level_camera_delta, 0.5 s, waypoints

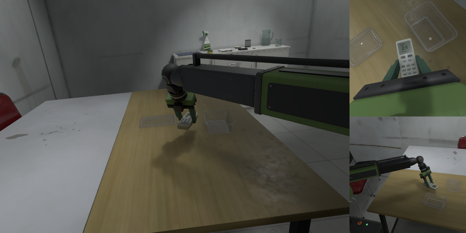R 24 377 925, 18 87 46, 93 0 -37, 51. Camera 459, -3 36 93, 100 8 0

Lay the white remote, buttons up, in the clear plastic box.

R641495572499463500494
